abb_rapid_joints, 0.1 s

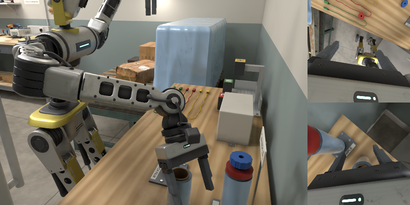R joints 95 54 -110 75 67 -66 -103, 581 -452 106, 34 -36 -87, -73 -69 0, 81. L joints -18 141 55 92 142 -107 44, 339 218 464, 0 0 -100, 0 -100 0, 110. Torso joints 443. Base. Camera 577 -863 494, -19 90 -39, 98 20 0
T_ROB_R: MoveAbsJ [95.2,54.0,-110.2,75.2,67.3,-65.7,-103.4], vmax, fine, tool0;
T_ROB_R: g_MoveTo 80.7;
T_ROB_L: MoveAbsJ [-17.5,141.2,54.8,92.0,142.0,-106.7,43.5], vmax, fine, tool0;
T_ROB_L: g_MoveTo 110.0;
Set_torso [443.0];
Set_base [0.0,0.0,0.0];

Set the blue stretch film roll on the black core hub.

T_ROB_R: g_MoveTo 84.5;
Set_base [-0.2,0.0,0.0];
